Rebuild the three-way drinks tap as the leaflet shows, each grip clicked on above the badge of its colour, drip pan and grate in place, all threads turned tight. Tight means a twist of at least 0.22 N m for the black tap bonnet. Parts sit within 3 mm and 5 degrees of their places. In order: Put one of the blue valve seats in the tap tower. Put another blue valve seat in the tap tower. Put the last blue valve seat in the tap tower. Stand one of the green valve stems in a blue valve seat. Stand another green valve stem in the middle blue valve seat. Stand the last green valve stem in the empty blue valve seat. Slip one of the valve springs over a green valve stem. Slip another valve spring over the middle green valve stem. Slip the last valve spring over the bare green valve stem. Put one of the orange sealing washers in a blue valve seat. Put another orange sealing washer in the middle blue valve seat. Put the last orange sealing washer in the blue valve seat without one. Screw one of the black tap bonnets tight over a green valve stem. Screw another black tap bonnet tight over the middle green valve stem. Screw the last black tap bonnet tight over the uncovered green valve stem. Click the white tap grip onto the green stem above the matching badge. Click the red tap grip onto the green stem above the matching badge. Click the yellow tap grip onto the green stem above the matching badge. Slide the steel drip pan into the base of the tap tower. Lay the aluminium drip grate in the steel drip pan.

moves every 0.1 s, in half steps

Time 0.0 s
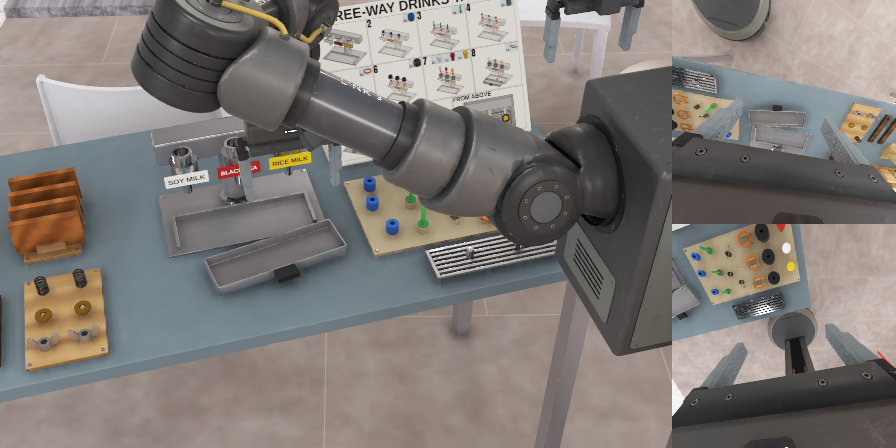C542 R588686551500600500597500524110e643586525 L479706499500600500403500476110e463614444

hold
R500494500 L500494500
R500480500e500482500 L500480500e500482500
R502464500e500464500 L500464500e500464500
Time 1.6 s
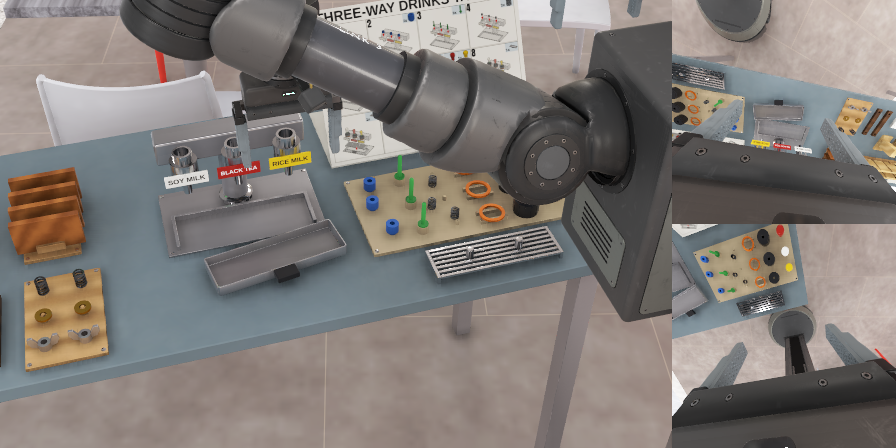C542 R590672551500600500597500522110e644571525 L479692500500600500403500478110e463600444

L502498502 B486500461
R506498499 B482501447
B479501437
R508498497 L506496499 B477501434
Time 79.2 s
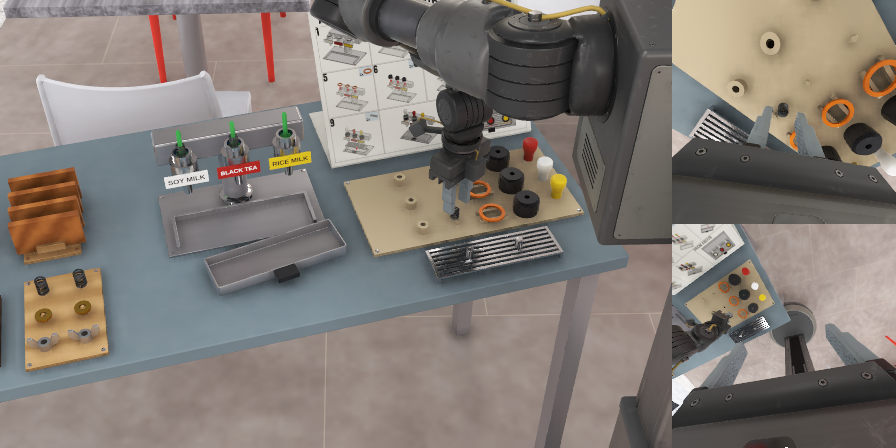C542 R618672575500600500600500500110e665571537 L546775566500600500571500570032e501664556

L498530500
L500518500
hold
hold
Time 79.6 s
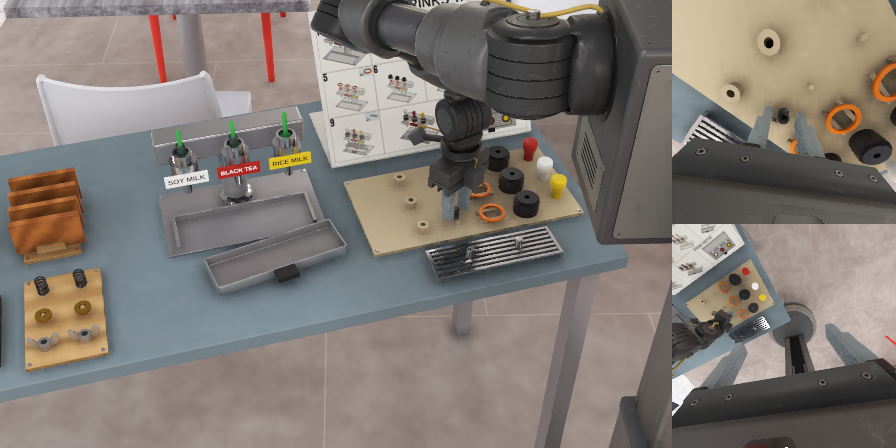C542 R618672575500600500600500500110e665571537 L546779566500600501571500571032e501669555

L500500500500500500479
hold
hold
hold
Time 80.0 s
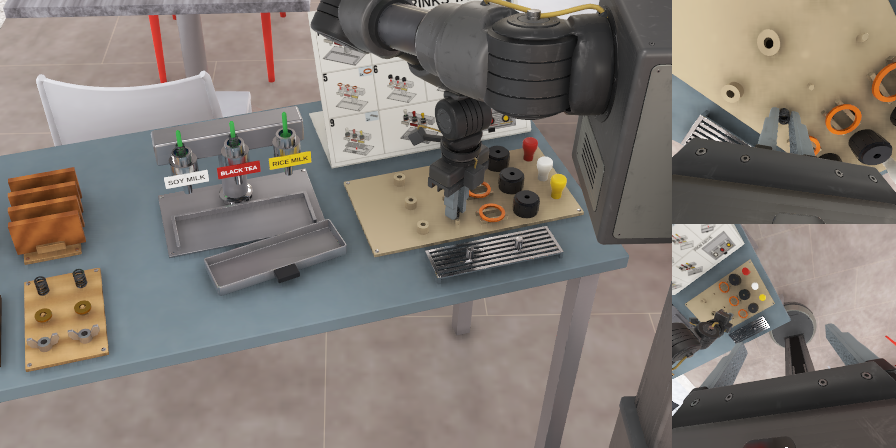C542 R618672575500600500600500500110e665571537 L546779566500600500571500571015e501669555

hold
hold
L500498500500500500494
hold
L500500500
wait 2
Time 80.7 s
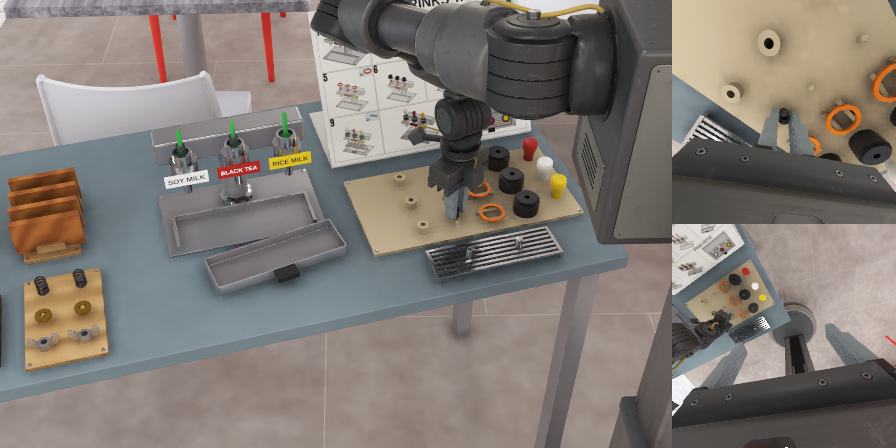C542 R618672575500600500600500500110e665571537 L546779566500600500571500571015e501669555

L498476500
L492450501500496500500
L469436502500486500500
L445430504500476500500
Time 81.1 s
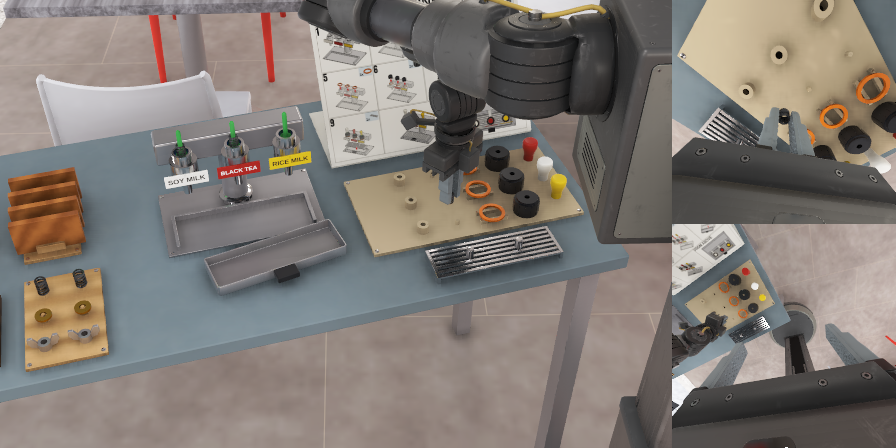C542 R618672575500600500600500500110e665571537 L541768567500600501566499575015e496663553

L428428506498470500500
L420430507498468500500
L418432507500466500500e441444449
L420430507500466500500e445450446
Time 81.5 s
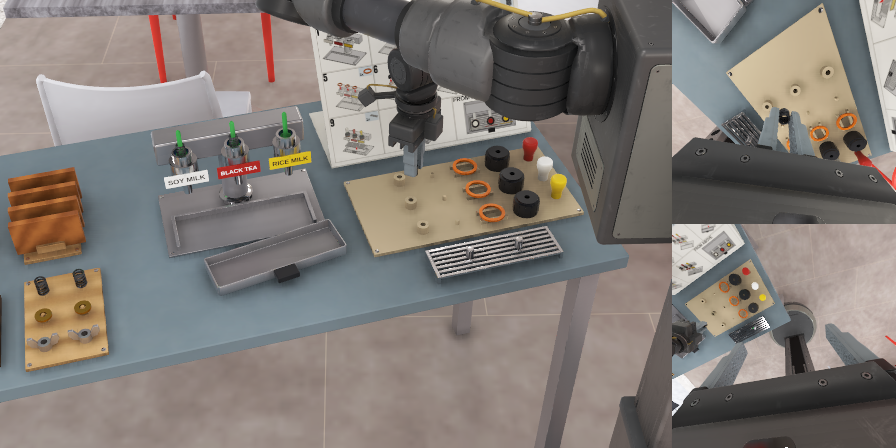C542 R618672575500600500600500500110e665571537 L524752568500600501545499589015e482651543

L420430509500466500500e449454444
L420432507500466500500
L420432507500466500500
L420434507498466500500
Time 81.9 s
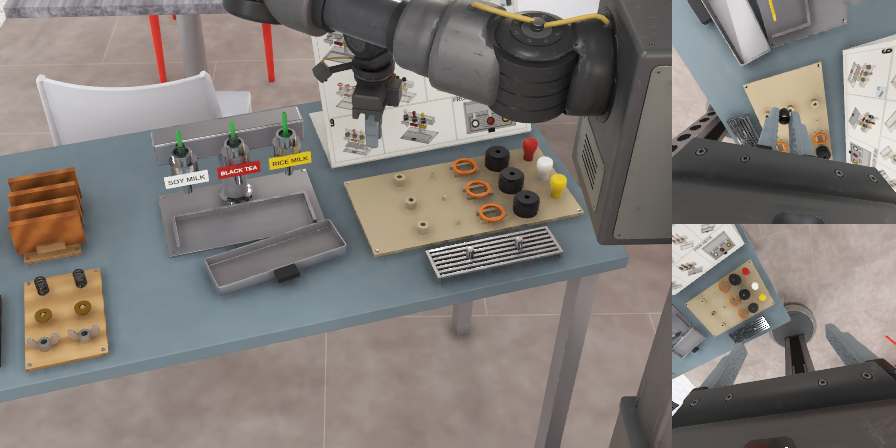C542 R618672575500600500600500500110e665571537 L507738570501600501521499598015e472642530

L418432509498464500500
L418432509500466502500
L416434508500466502500
L416440506498466502500e486472468
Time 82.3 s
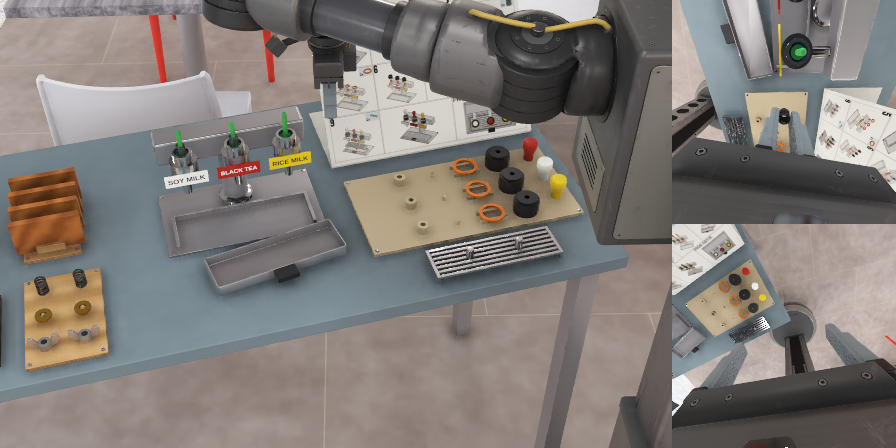C542 R618672575500600500600500500110e665571537 L488723571501600501495499600015e466637519

L411458503500466500500e491474475
L413478502500470502500
L434500499500478502500
L458514498500488502500
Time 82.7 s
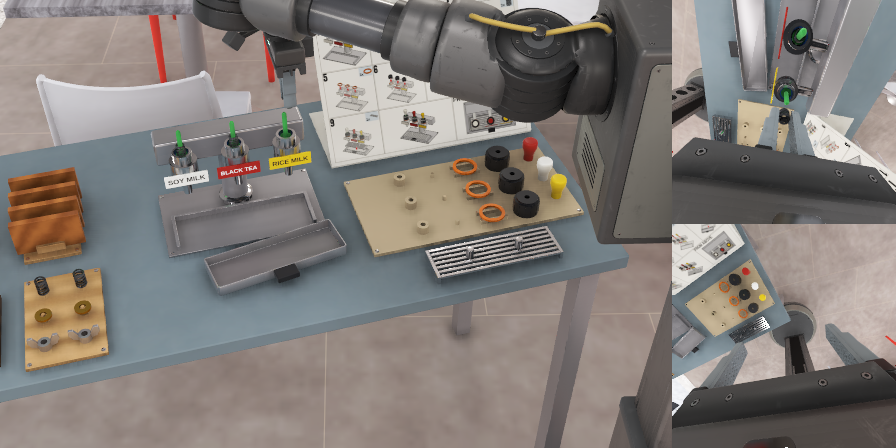C542 R618672575500600500600500500110e665571537 L472720571500600500476500597015e464634514

L482514499
hold
L502500500
hold
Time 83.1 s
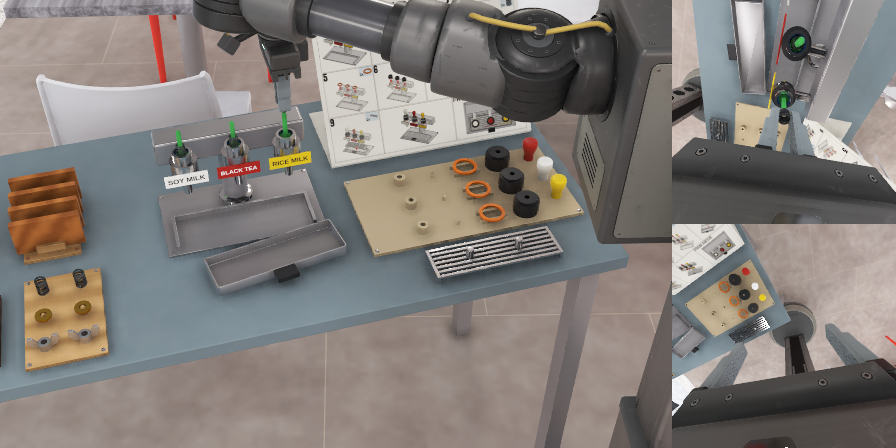C542 R618672575500600500600500500110e665571537 L471721572500600500475500597015e464635514

hold
L500506500
L500514500
L500524500
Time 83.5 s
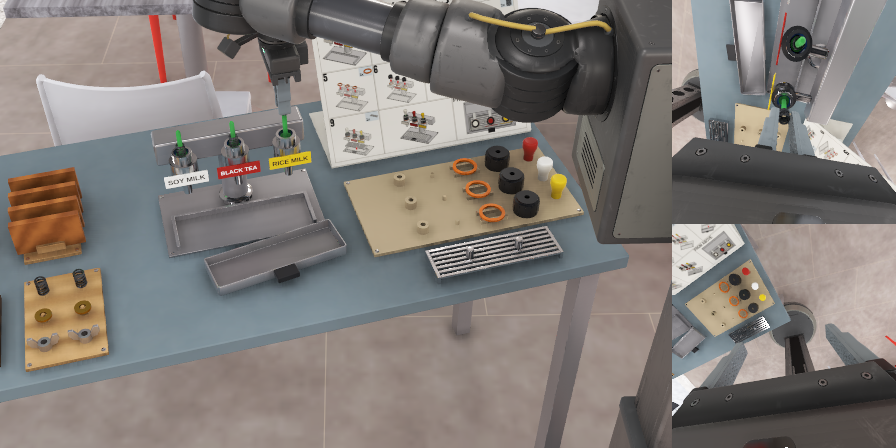C542 R618672575500600500600500500110e665571537 L471723572500600500475500597015e464636514

L500532500
L500536500
L500536500
L500534500
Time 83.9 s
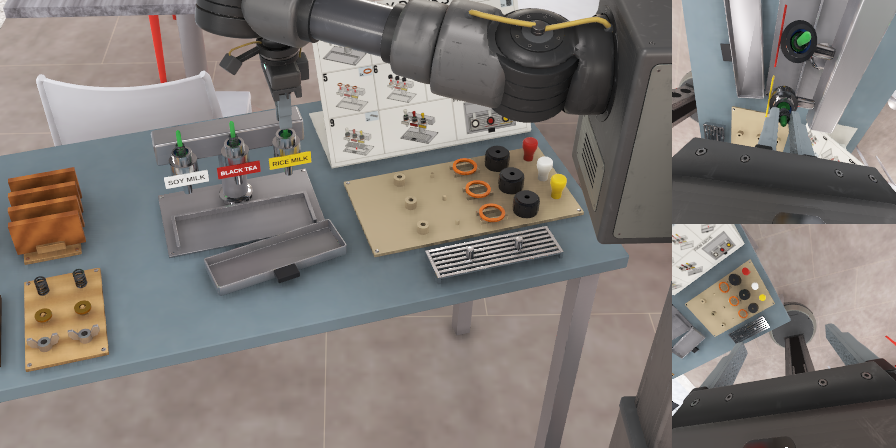C542 R618672575500600500600500500110e665571537 L471731572500600500475500597015e464639516

L500530500
L502518500
hold
hold
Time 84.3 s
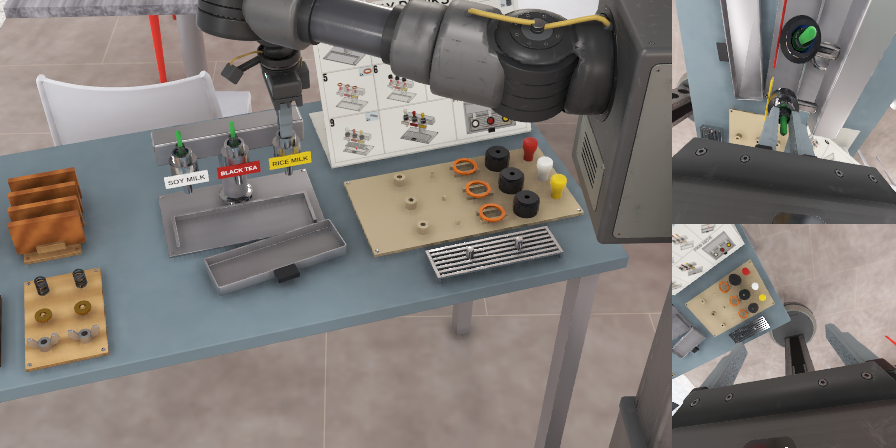C542 R618672575500600500600500500110e665571537 L471734572500600500475500597015e465640516

L500498498
hold
hold
hold
L500498500500498500500
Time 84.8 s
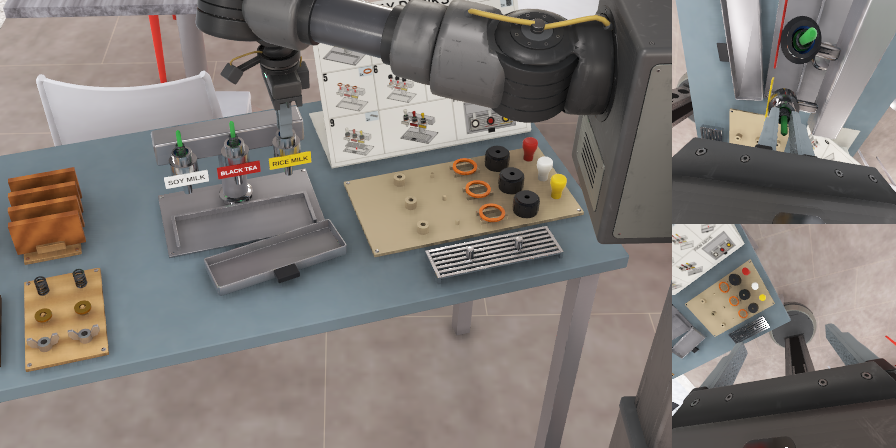C542 R618672575500600500600500500110e665571537 L471734571500600500475500597015e465640516

hold
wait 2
L500500498500500500514
hold
L500500500
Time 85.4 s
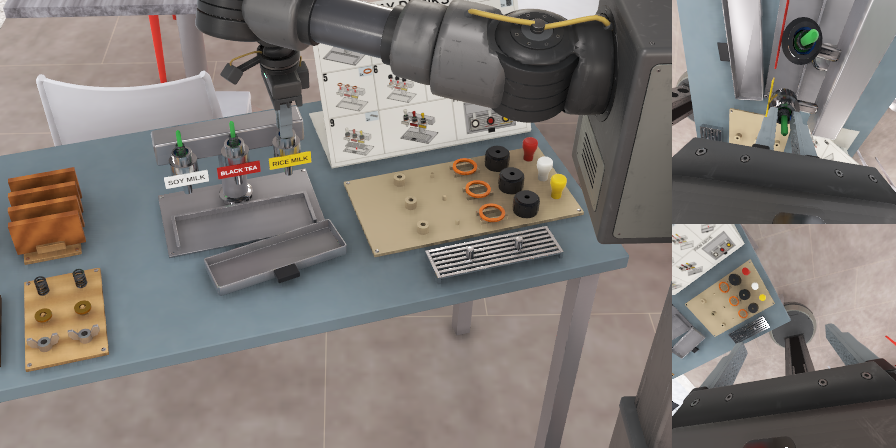C542 R618672575500600500600500500110e665571537 L471734571500600500474500597026e464640516

hold
hold
hold
L500488500
L500466500
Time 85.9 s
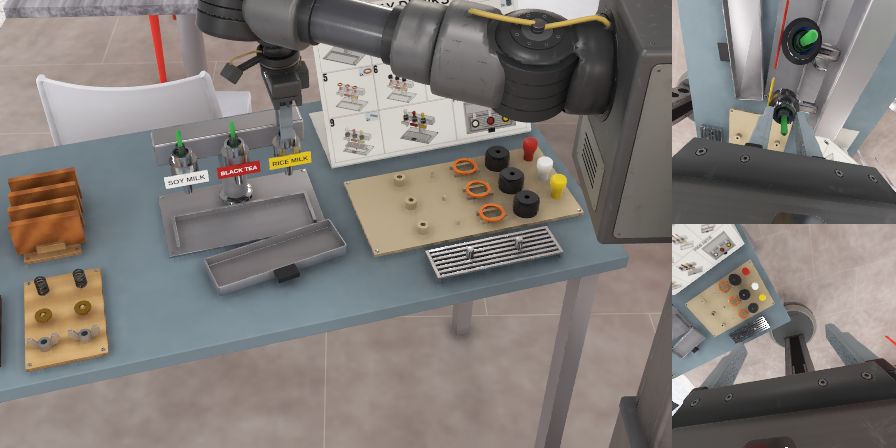C542 R618672575500600500600500500110e665571537 L471733571500600500474500597029e464640516

L506446499
L516438500e497472490
L542454504
L574484508
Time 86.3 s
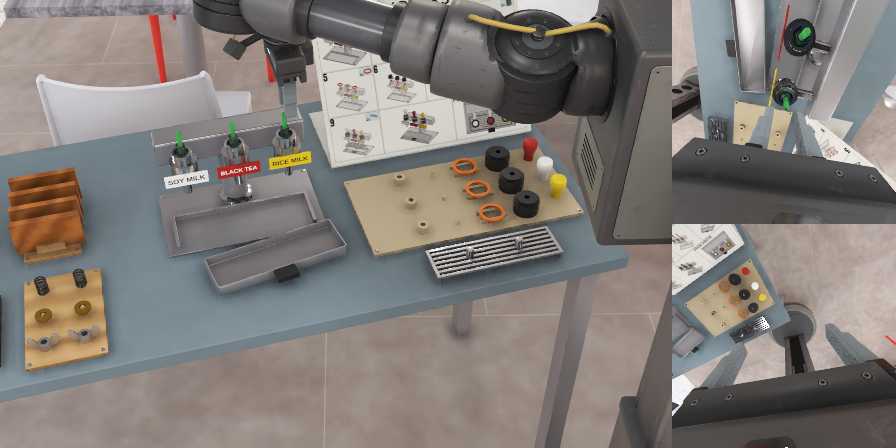C542 R618672575500600500600500500110e665571537 L475722572500600501474499597029e464635515

L591514515498500500504
L594534523
L589544529500500500507
L585550530e535510564
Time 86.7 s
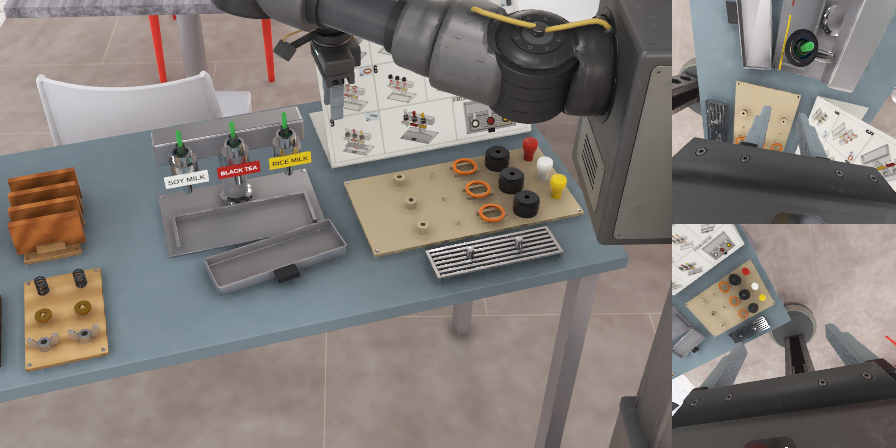C542 R618672575500600500600500500110e665571537 L494728576499600500474500597036e470637526

L582552532500502498504e545514569
L580552532
L582552532500500500504
L580550532
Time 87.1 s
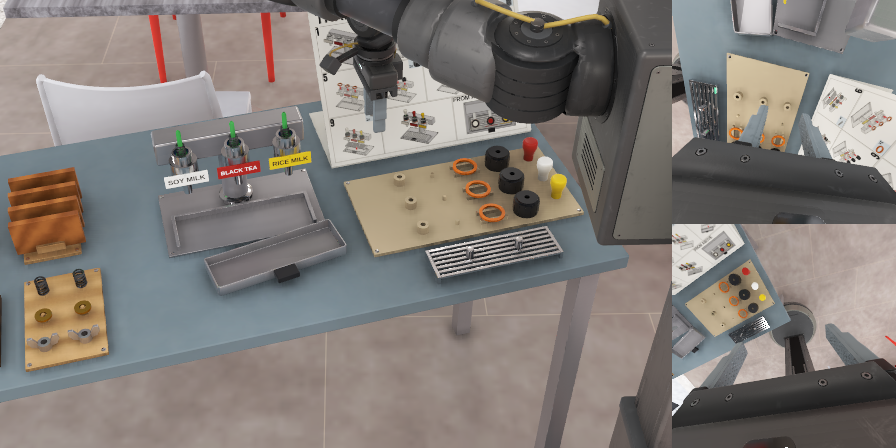C542 R618672575500600500600500500110e665571537 L512740583500600500474500597044e480641541

L580550532502500498504
L580552532
L581550530500500500504e569530556
L583552530500500500500
